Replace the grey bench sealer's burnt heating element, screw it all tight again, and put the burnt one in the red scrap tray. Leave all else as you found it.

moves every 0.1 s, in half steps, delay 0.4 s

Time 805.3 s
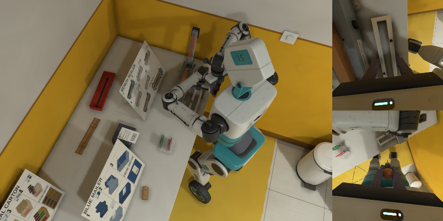C560 R586877501510599497581494558028e617822567 L571946538500600500595500468057e521875482

L433452539
L415482548
L408502552
L413512550
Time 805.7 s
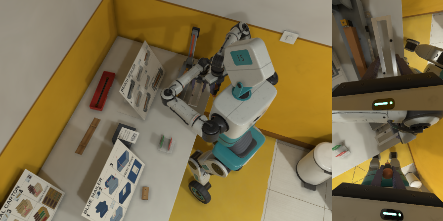C560 R586877501510600497581494558028e617822567 L569926539500600500595500468057e519865483

L446530531
L479542512
L495530503
hold
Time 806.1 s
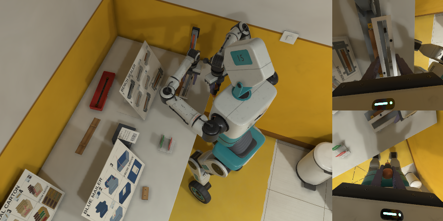C560 R586877501510600497581494558028e617822567 L552920549501600499595499468057e518860483

L500500500
hold
hold
L502502501500502500500
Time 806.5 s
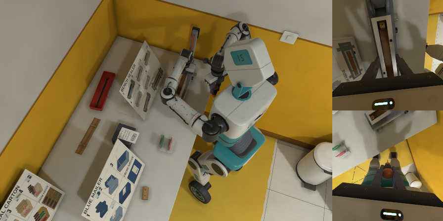C560 R586877501510600497581494558028e617822567 L544927553500600500595500468057e518863483

hold
L497502501495500488500
L495504503493500477500
L497508501494500479500
L500510500
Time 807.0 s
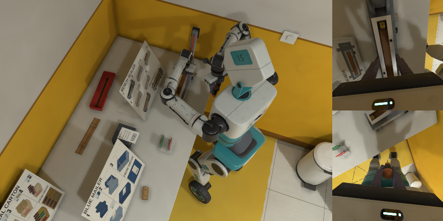C560 R586877501510599497581494558028e617822567 L544927553500600500595500468057e518863483

L504504499
L507500498501500503500
L505502497503500509500
L501504498505500516500
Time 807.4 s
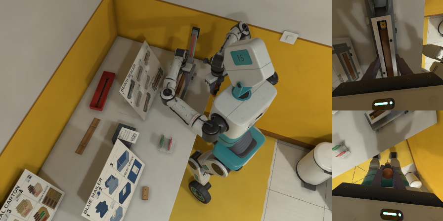C560 R586877501510599497581494558028e617822567 L544929554513599496594487468057e519865483

L500504500505500516500
L500504500505500512500
L500508500
L497512501
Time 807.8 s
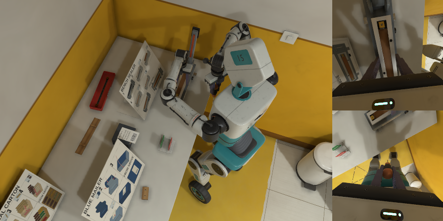C560 R586877501510599497581494558028e617822567 L545930553509600497594490468057e519865483

L497512501
L500510500
L500508500
L500506500
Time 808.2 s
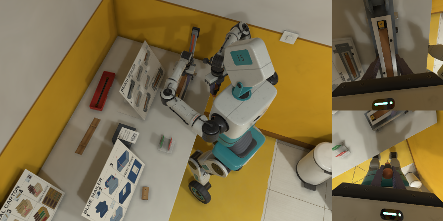C560 R586877501510599497581494558028e617822567 L545931553500600500595500467057e518865483

L500504500499500502500
hold
hold
L500502500500500500513
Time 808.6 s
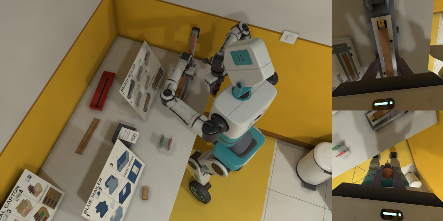C560 R586877501510599497581494558028e617822567 L544934553500600500595500467057e519866482

hold
hold
hold
hold
hold
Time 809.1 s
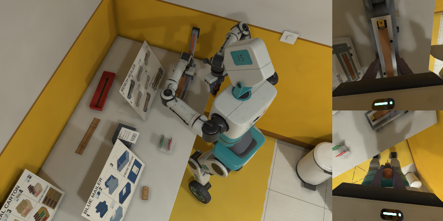C560 R586877501510600497581494558028e617822567 L544934553500600500595501467057e519866483

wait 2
R481502540499490502500 L500474500
R459506581501480504500e525530533 L501444498
R454508597499478504500e538514531 L499418497500498500500
R453508594501476504500e538504525 L494408487499492497500
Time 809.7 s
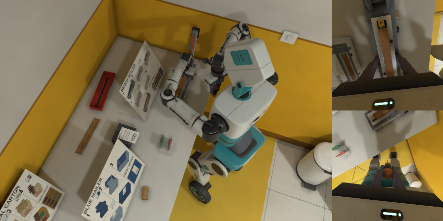C560 R586877501510600497581494558028e617822567 L544934553499600500595501467070e519866483

R453506594503476505500e534498517 L483440455497476495500
R452508596503476505500e527504515 L471486421494458494500
R451506595500476506500e518518516 L462518404492448493500
R453506594500476506500e510522514 L462534402492446491500e443538415
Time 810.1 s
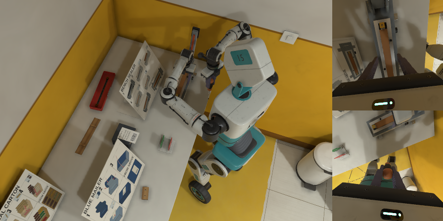C560 R579878515508600498574495567028e622826573 L544924553499600500595501468070e518861483

R453508594503476505500e503520509 L462540402492446491500
R453508594503478505500e498518506 L462540402490446491500
R453506594501478504500e495514503 L462540402490448491500
R454510590501478504500 L464540402492448491500
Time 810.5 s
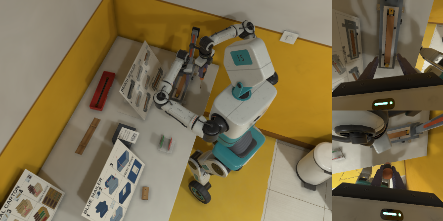C560 R569880536505600499560498580028e627828577 L538917539504600498600496495070e508860471

R467528563503484505500 L463538404492446491500
R481544532503492503500 L465536411492450491500
R492532512501496503500 L478520445496470494500
L494506479
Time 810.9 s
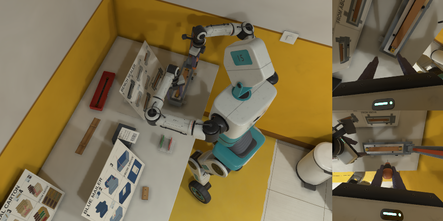C560 R560881554503600499548499588028e627832578 L531924520510599496595491530070e498867449

R500500500
hold
hold
hold
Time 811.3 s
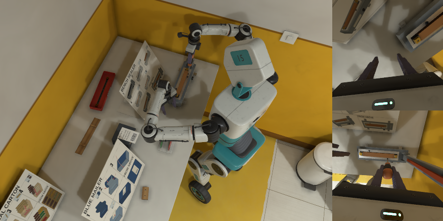C560 R554888566500600500538500592028e626837579 L523932500518598498575488564070e495870428

R500510500
R500520500
R500520500
R500514500
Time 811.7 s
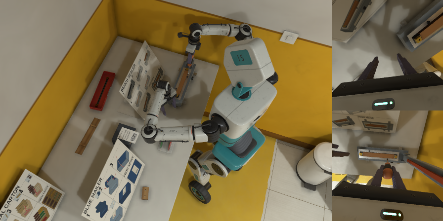C560 R554889566500600500538500592028e626837579 L523932500518598497575488564070e495870428

R500508500
hold
R500500500
hold
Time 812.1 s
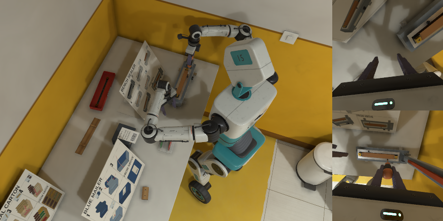C560 R554892566500600500538500592028e626839580 L523932500518598497576488564070e495870428

hold
R502502501
hold
R500506500
R500510500500508500500
R500508500500546500500e500496500
R500504500500580500500e503490499
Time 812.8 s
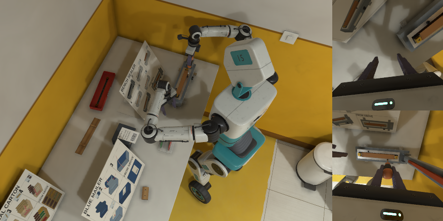C560 R554893566500600500538500592028e627839580 L523932500518598497576488564070e495870428

R500502500502560501500
hold
R500502500500502500500
hold
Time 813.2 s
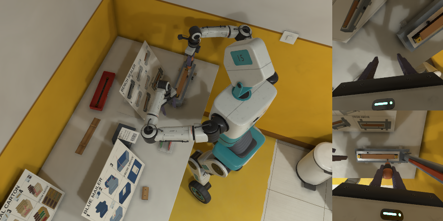C560 R554894566500600500552500586028e627840580 L523932500518598497576488564070e495870428

R500502500500508500500
R500502500500544500500
R500502500500584500500
R500502500500602500500e501488498
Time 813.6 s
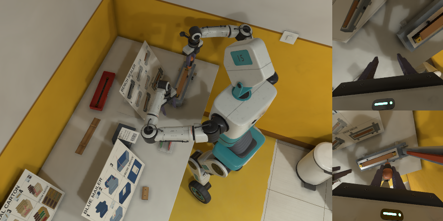C560 R554894566500600500572500569028e627839580 L523932500518598497576488564070e495870428

R500502500500606500500
R500502500500606500500
R500502500500606500500e501492498
R500502500500606500500
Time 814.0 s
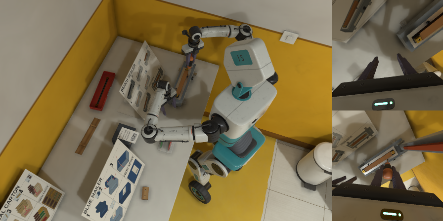C560 R554894566500600500591500542028e627838580 L523932500518598497576488564070e495870428

R500502500500604500500e501486496
R500502500500604500500
R498502499500606500500
R498502499500606500500e499486496
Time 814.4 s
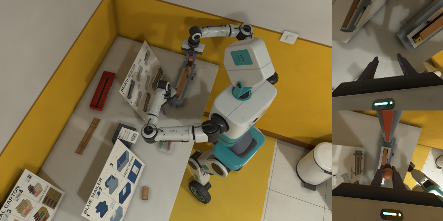C560 R554894566500600500593500463028e628836579 L523932500518598497576488564070e495870428

R498502499500606500500
R500502500500606500500
R500502500500604500500e501486496
R500502500500604500500
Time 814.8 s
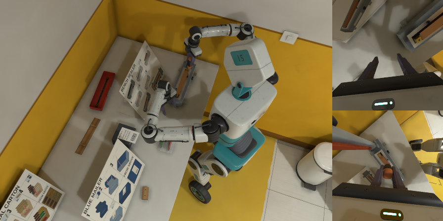C560 R554895566500600500538500408028e628834579 L523932500518598497576488564070e495870428

R500502500500606500500
R500502500500606500500e502484494
R500502500500606500500
R500502500500604500500
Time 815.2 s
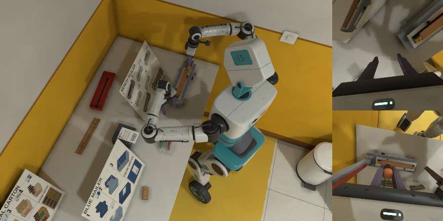C560 R554895566500600500460500408028e628831578 L523932500518598497576488564070e495870428

R500502500500604500500e501482492
R500502500500606500500
R500502500500606500500
R500502500500606500500e499482491
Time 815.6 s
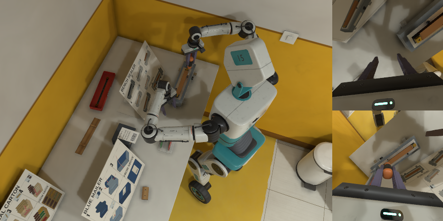C560 R554895566500600500406500465028e628827577 L523932500518598497576488564070e495870428

R500502500500598500500
R500502500500560500500
R500502500500520500500
hold
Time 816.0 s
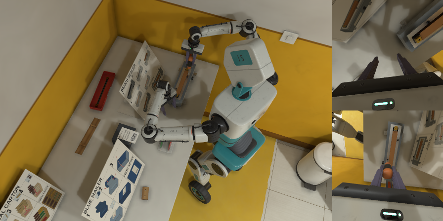C560 R554895566500600500410500543028e629824575 L523932500518598497576488564070e495870428

hold
R500496500
R501490498500492500500
R501488498500454500500
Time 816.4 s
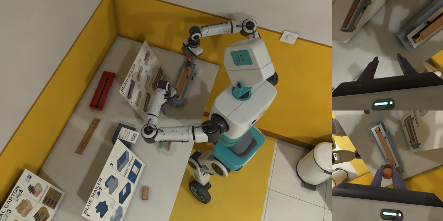C560 R554895566500600500439500579028e629822574 L523932500518598497576488564070e495870428

R498494499500414500500e496510505 L500500500
R499500502500398500500
R500500500500396500500
R501500498500394500500e498516506
R500500500501394498500
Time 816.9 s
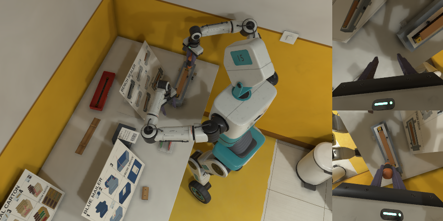C560 R554893565500600500428500570028e629822574 L523932500518598497576488564070e495870428

R500498500501394498500
R500500500500394500500e500514506
R500500500500394500500
R500500500500394500500
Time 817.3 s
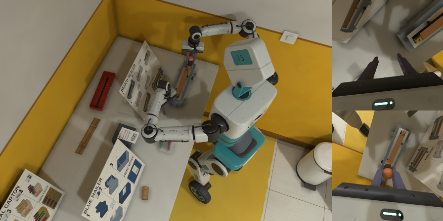C560 R554893565500600500400500498028e629826576 L523933500518598497576488564070e495870428

R500500500500394500500e501512504
R499500502500394500500
R500498500500394500500
R500500500500394500500e497512503
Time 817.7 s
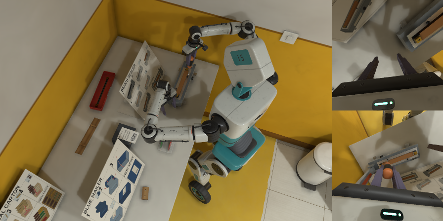C560 R554893565500600500425500434028e628829577 L523932500518598497576488564070e495870428

R500500500500394500500
R500500500500394500500e499508502
R500500500500394500500
R500498500500394500500
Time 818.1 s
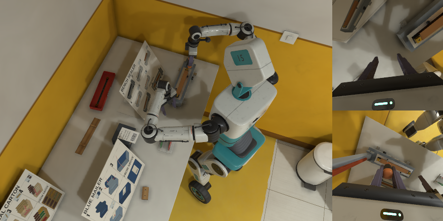C560 R554893565500600500506500400028e628833578 L523932500518598497576488564070e495870428

R500500500500394500500e499508502
R500500500500394500500
R500500500500394500500
R500500500500394500500e499508502
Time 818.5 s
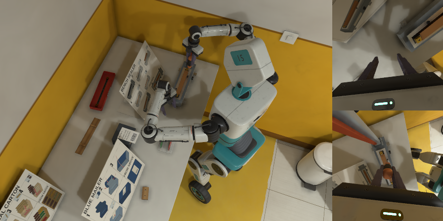C560 R554893566500600500577500436028e627835579 L523932500518598497576488564070e495870428

R500500500500394500500
R500500500500400500500
R500506500500438500500
R500512500499486502500
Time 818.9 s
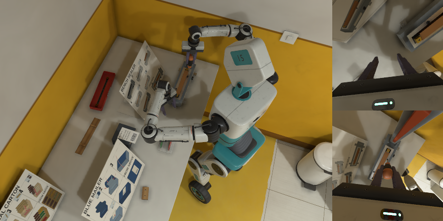C560 R554893566500600500599500511028e627837579 L523932500518598497576488564070e495870428

R500508500499542502500e504496501
R500504500500586500500e501490498
R500502500500604500500
R500502500500606500500e501490498
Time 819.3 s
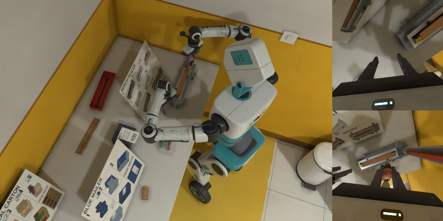C560 R554893566500600500573499568028e626839580 L523932500518598497576488564070e495870428

R500502500500606500500
R500502500500606500500e501486496
R500502500500606500500
R500502500500606500500
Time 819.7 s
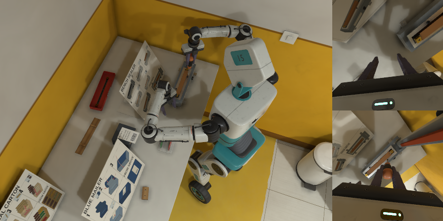C560 R554895566500600500597500525028e627838580 L523932500518598497576488564070e495870428

R500502500500606500500
R500502500500606500500e501490498
R500502500500606500500
R500502500500606500500e501484496
